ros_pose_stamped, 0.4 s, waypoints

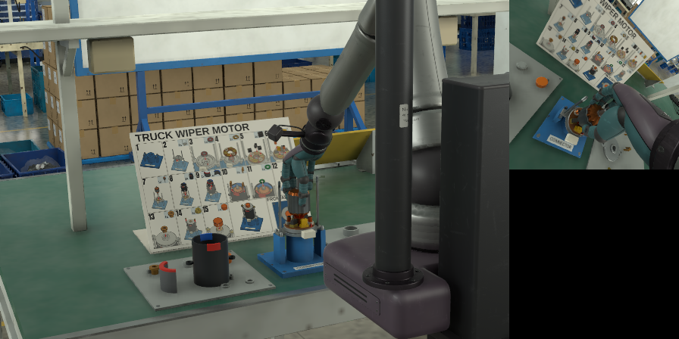R 562 22 150, 1 0 -100, 100 0 1, 44, tips 16 17 125, 22 75 126, 3 77 125, -13 67 121, -28 71 110. Base. Camera -1074 771 662, 90 -36 -24, -38 -93 -3
pose: {position: {x: 0.5617, y: 0.0218, z: 0.1502}, orientation: {x: 0.708, y: 0.706, z: 0.004, w: 0.004}}
gripper: {position: 0.0439}
thumb: {thumb_x: 0.0164, thumb_y: 0.0169, thumb_z: 0.1246}
index: {index_x: 0.0223, index_y: 0.0749, index_z: 0.1259}
middle: {middle_x: 0.0025, middle_y: 0.0766, middle_z: 0.1253}
ring: {ring_x: -0.0134, ring_y: 0.0667, ring_z: 0.1214}
little: {little_x: -0.0279, little_y: 0.0707, little_z: 0.1095}
base: {forward: 0.0000, left: 0.0000, turn_left: 0.000}

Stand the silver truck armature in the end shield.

pose: {position: {x: 0.5613, y: 0.0215, z: 0.1489}, orientation: {x: 0.708, y: 0.706, z: 0.003, w: 0.003}}
gripper: {position: 0.0634}
thumb: {thumb_x: 0.0153, thumb_y: 0.0080, thumb_z: 0.1242}
index: {index_x: 0.0211, index_y: 0.0844, index_z: 0.1254}
middle: {middle_x: 0.0036, middle_y: 0.0850, middle_z: 0.1253}
ring: {ring_x: -0.0133, ring_y: 0.0836, ring_z: 0.1214}
little: {little_x: -0.0279, little_y: 0.0846, little_z: 0.1095}
base: {forward: 0.0004, left: -0.0007, turn_left: 0.000}
